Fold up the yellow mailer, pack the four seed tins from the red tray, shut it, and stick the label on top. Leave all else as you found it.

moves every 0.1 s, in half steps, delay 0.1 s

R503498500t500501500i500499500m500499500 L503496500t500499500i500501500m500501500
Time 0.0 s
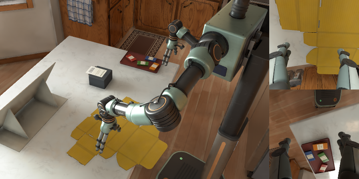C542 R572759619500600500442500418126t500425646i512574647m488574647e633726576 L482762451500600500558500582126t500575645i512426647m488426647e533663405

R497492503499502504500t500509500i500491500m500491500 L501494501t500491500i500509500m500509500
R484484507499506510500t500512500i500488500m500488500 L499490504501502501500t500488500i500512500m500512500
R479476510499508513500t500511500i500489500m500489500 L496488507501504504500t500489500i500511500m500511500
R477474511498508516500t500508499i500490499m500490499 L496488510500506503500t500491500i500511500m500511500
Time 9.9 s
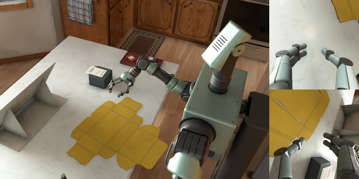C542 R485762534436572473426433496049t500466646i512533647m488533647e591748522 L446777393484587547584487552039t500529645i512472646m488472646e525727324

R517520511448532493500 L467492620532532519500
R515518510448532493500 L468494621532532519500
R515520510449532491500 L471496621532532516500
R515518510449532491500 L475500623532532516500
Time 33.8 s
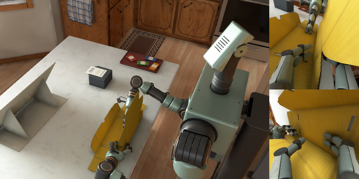C542 R501778488479570432519571568050t500466646i512533647m488533647e584754497 L499776453532535588594474476011t500517642i512489643m488488643e551756369

L501518501t500485495i500509498m500509498
L501520501t500488496i500507499m500507499
L501526501t500488496m500508499
L500528503t500488495i500507498m500509497
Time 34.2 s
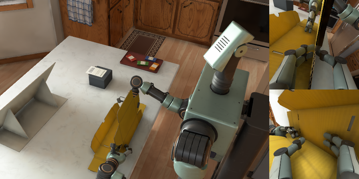C542 R501778488479570432518571568050t500466646i512533647m488533647e584754497 L500778453532535588594475476000t500509640i512495642m488493642e552756369

L499528504t500489496i500506498m500509497
L497528503t500491497i500504499m500506498
L497524503t500493498i500501500m500504499
Lt500494498i500499501m500502500
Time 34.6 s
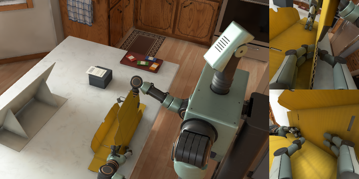C542 R501778488479570432518571568050t500466646i512533647m488533647e584754497 L500781453532535588594475476000t500511642i512496642m488494643e553756369

Lt500495499i500498502m500500501
Lt500497499i500497502m500498501
R504524507496500499500t500496500i500527499m500535498 Lt500499500i500496502m500497501
R507494527491492506500t500487500i500537496m500545494 L499514504497500497500t500500501i500496501m500495501
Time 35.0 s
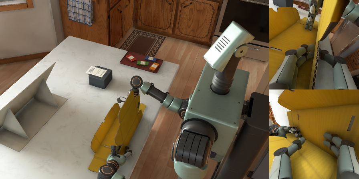C542 R502778488479570432518571568050t500466646i512533647m488533647e584754497 L500781453532535588594475476001t500512643i512494644m488494643e553756369

R508464551489482517500t500479500i500548492m500556489 Lt500501500i500496501m500494502
R508460562488474531500t500478500i500548488m500556484 Li500497501
R511474557487466541500i500533488m500543483 L499512504t500499500
R514488551490464547500i500518492 Lt500496499i500501500m500495502
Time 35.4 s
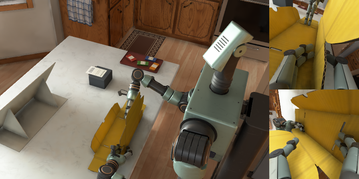C542 R503770497479563425497576564112t500445646i512577641m488571644e585752508 L500781453532536588594475476007t500517644i512490645m488495643e553756369

R511498548493468549500i500504499m500521490 Lt500492498i500503499m500497502
R510504550494470551500i500481508m500513493
R508506548495472552500i500473510m500506497 Lm500498501
R507508550497474554500i500474509m500500501 Lt500493498m500497502
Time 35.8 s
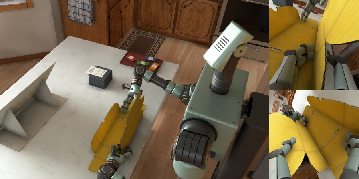C542 R506768506478552417456570556124t500441646i512580640m488584638e589749519 L500781453532536588594475476005t500516645i512492645m488495643e553756369

R508508548498478555500i500484504m500494503 Lt500494498i500499500m500496502
R510508550501482558500m500478509 Lt500495499m500495502
R510512547502484557500m500475508 Lt500496499i500498501m500494502
R510516547505484557500m500479506 Lt500497499i500498501
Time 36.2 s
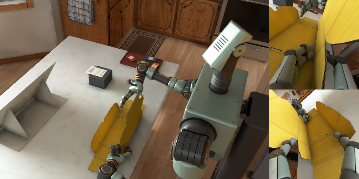C542 R508770516472541413424545547109t500441646i512559646m488575642e592746526 L500781453532536588594475476006t500517645i512492644m488495643e553756369

R507520544508486554500t500501500 Lm500494502
R505528534510486547500
R506532520510486538500 Lt500497499i500499500
R504526510507490527500
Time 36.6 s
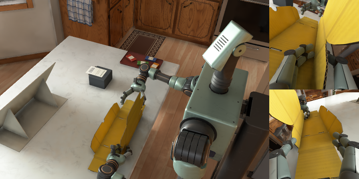C542 R509774524467535412409512539100t500441646i512558646m488559646e593744531 L500781453532536588594475476007t500517645i512490645m488495643e553756369

R503518506506492517500 Lt500496499
R501510501504496510500 Lt500495499
R500504500 Lt500494498i500501500m500495502
hold
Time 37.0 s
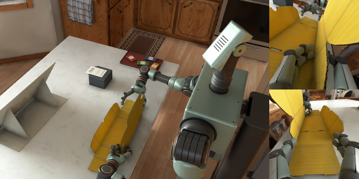C542 R510778525467534412406500535100t500442646i512558646m488559646e592744531 L500781453532536588594475476008t500518645i512490645m488495643e553756369

hold
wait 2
R496502501
Lt500495499m500494502
hold
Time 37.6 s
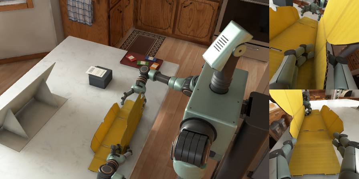C542 R509778526467534412406500535100t500442646i512558646m488559646e592744531 L500781453532536588594475476007t500517645i512491645m488495643e553756369

hold
Rt500497499i500502500m500502500
Rt500485497i500514498m500513498
Rt500471491i500529492m500529492
Rt500464485i500538485m500534487
Rt500470483i500529486m500532484
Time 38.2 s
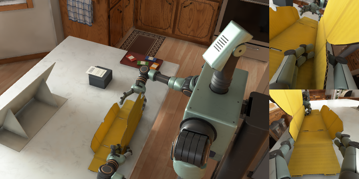C542 R509778525467534412406500535125t500429643i512570645m488570645e591744531 L500781453532536588594475476007t500517645i512491645m488495643e553756369

Rt500482487i500519488
Rt500491492
hold
hold
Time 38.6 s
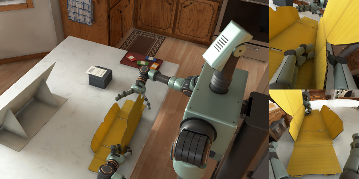C542 R509778525467534412406500535126t500399627i512601630m488601630e591744531 L500781453532536588594475476007t500517645i512491645m488495643e553756369

R487504484 Lt500496499i500499501
R475508469500498500500 Lm500494503
R473508459 Lt500497499i500499500
R482504462
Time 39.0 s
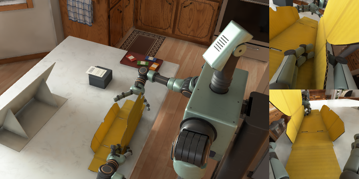C542 R507779522468534412406500534126t500398626i512602629m488602629e589745529 L500781453532536588594475476008t500517645i512490646m488495643e553756369

R492502477 Lt500497499i500499500m500493503
R497500491 Lt500497499
hold
Lt500496499
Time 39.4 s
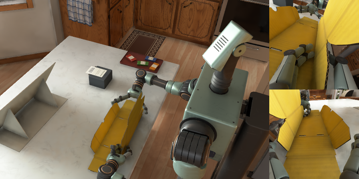C542 R504779517468534412406500534126t500398626i512602629m488602629e588746525 L500781453532536588594475476008t500518645i512489646m488495643e553756369

Rt500504504i500495503m500495503
R500500500t500512510i500487508m500487508 Li500501500
R499500499t500512510
Rt500514511i500488508m500489507
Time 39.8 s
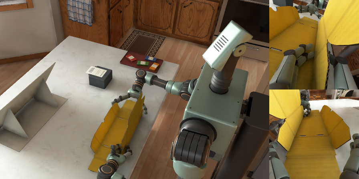C542 R505779517468534412406500534126t500401629i512597632m488597632e588746525 L500781453532536588594475476009t500518645i512489646m488495643e553756369

Rt500513509i500490507m500491506
Rt500513509i500503498m500486509
Rt500499499m500487508
Rm500487506 Li500499500
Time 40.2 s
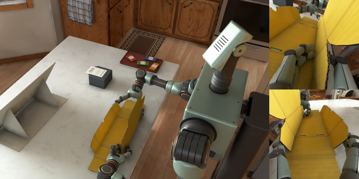C542 R504779517468534412406500534126t500418642i512589638m488582642e588746525 L500781453532536588594475476008t500518645i512490646m488495643e553756369

Rm500487503
Rt500505503i500499500m500497501
Rt500509505i500498501m500499501
Rt500509505i500497502m500501501
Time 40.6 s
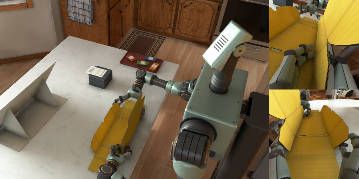C542 R504779517468534412406500534126t500415639i512592635m488571646e588746525 L500781453532536588594475476009t500518645i512489646m488495643e553756369

R500498497t500507504i500497502m500498502
R499496496t500504502m500496502
R497498494i500497501m500495502
R496498493
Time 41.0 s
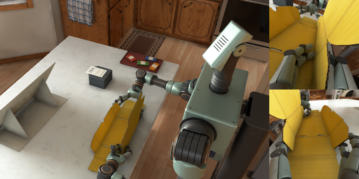C542 R504779517468534412406500534126t500421643i512590636m488572647e588746525 L500781453532536588594475476009t500518645i512489646m488495643e553756369

R497498491i500498501m500496501
R499498493t500503501i500498501m500496501
R499498493t500503502
R499498493t500505502i500497502m500496501
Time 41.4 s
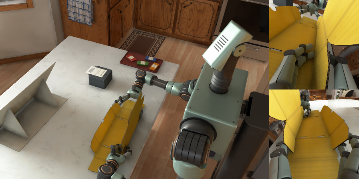C542 R504779515468534412406500534126t500423644i512587638m488568648e589747524 L500781453532536588594475476009t500518645i512489646m488495643e553756369

R500500492t500506502i500496502m500495501
Rt500507503i500495503m500493501
R500498494t500506503i500495503m500492502
R500498494t500509504i500493504m500489501
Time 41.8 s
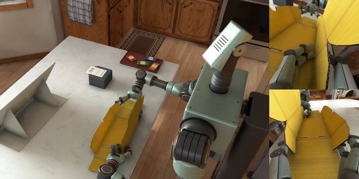C542 R504779514468534412406500534126t500427645i512583639m488567648e589747524 L500781453532536588594475476009t500518645i512489646m488495643e553756369

R500500494t500509503i500493504m500489501
R501500496t500509503i500494503m500489501
Rt500510502i500491504m500487500
R503500497t500513501i500491505m500487500
